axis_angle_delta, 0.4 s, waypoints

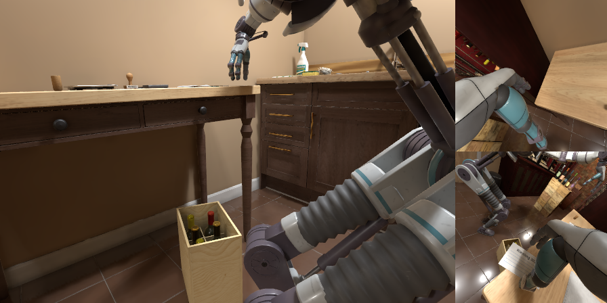R 219 -745 904, 0 0 -100, 36 93 0, 88, tips 21 4 153, 30 112 155, 6 112 154. L 787 -61 1117, 0 0 -100, -100 0 0, 119, tips 22 14 152, 30 -130 154, 6 -130 154. Camera 181 429 863, 9 -96 -26, -100 -9 -3

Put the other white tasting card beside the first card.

right position: 11.2 7.7 5.0; rotation: 0.00 0.01 1.00 28.5; gripper: 8.8; thumb: 0.0 0.0 0.0; index: 0.0 0.0 0.0; middle: 0.0 0.0 0.0
left position: 0.0 0.0 0.0
